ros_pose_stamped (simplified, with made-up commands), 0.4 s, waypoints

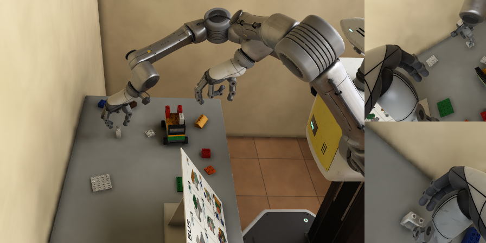R 783 -248 64, 0 0 -100, 100 8 0, 37, tips 14 24 134, 26 78 135, 7 77 135, -11 44 71. L 457 -88 323, 0 -1 -100, -99 -15 0, 75, tips 11 -5 133, 26 -97 135, 7 -96 135, -11 -43 71. Base. Camera 641 878 1076, -7 -75 -66, -100 4 6
right_pose: {position: {x: 0.7835, y: -0.2480, z: 0.0640}, orientation: {x: 0.678, y: 0.735, z: -0.001, w: 0.002}}
right_gripper: {position: 0.0373}
right_thumb: {thumb_x: 0.0142, thumb_y: 0.0239, thumb_z: 0.1339}
right_index: {index_x: 0.0257, index_y: 0.0777, index_z: 0.1354}
right_middle: {middle_x: 0.0068, middle_y: 0.0772, middle_z: 0.1352}
right_ring: {ring_x: -0.0107, ring_y: 0.0437, ring_z: 0.0713}
left_pose: {position: {x: 0.4570, y: -0.0878, z: 0.3233}, orientation: {x: 0.757, y: -0.654, z: 0.001, w: 0.004}}
left_gripper: {position: 0.0753}
left_thumb: {thumb_x: 0.0112, thumb_y: -0.0049, thumb_z: 0.1334}
left_index: {index_x: 0.0258, index_y: -0.0968, index_z: 0.1352}
left_middle: {middle_x: 0.0070, middle_y: -0.0960, middle_z: 0.1353}
left_ring: {ring_x: -0.0108, ring_y: -0.0434, ring_z: 0.0714}
base: {forward: 0.0000, left: 0.0000, turn_left: 0.000}

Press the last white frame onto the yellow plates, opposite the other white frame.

right_pose: {position: {x: 0.7841, y: -0.2460, z: 0.0446}, orientation: {x: 0.678, y: 0.735, z: 0.002, w: -0.002}}
right_gripper: {position: 0.0256}
right_thumb: {thumb_x: 0.0156, thumb_y: 0.0300, thumb_z: 0.1339}
right_index: {index_x: 0.0257, index_y: 0.0702, index_z: 0.1354}
right_middle: {middle_x: 0.0068, middle_y: 0.0697, middle_z: 0.1352}
right_ring: {ring_x: -0.0107, ring_y: 0.0434, ring_z: 0.0707}
left_pose: {position: {x: 0.4569, y: -0.0878, z: 0.3233}, orientation: {x: 0.757, y: -0.654, z: 0.001, w: 0.004}}
left_gripper: {position: 0.0757}
left_thumb: {thumb_x: 0.0111, thumb_y: -0.0059, thumb_z: 0.1334}
left_index: {index_x: 0.0258, index_y: -0.0972, index_z: 0.1352}
left_middle: {middle_x: 0.0071, middle_y: -0.0957, middle_z: 0.1349}
left_ring: {ring_x: -0.0108, ring_y: -0.0432, ring_z: 0.0712}
base: {forward: -0.0001, left: 0.0000, turn_left: 0.000}
